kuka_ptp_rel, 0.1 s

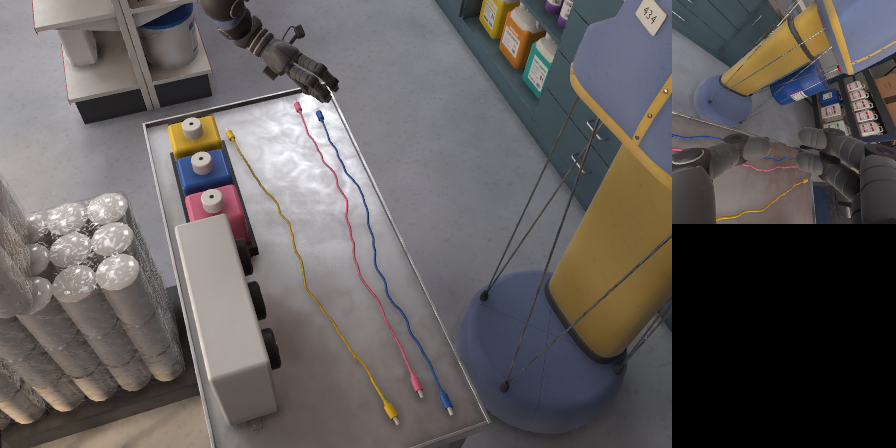R joints 100 52 -132 83 -81 70 1, 605 -399 311, -59 66 -47, 9 63 78, 28, tips 0 -26 159, 15 25 160, -15 25 160. Torso joints 904. Camera 995 572 1275, -22 -54 -81, -92 38 0

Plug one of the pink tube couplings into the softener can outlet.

PTP_REL {A1 1.36, A2 -1.19, A3 -3.11, A4 -0.17, A5 0.63, A6 -1.16, A7 -3.58}
GRIP(28.7)
SET_torso({t1 1.1})
